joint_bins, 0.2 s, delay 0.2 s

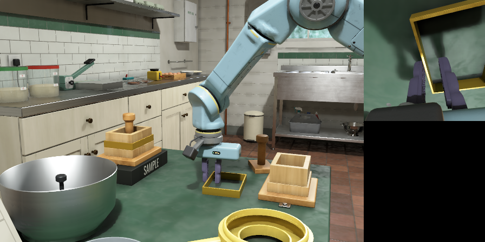R joints -24 51 -33 95 23 52 44, 612 25 22, 0 0 -100, -99 -10 0, 19. Torso joints 461. Camera 337 821 320, 39 -90 -18, -92 -40 0

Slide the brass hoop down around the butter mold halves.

128 128 128 128 128 128 128 0 128
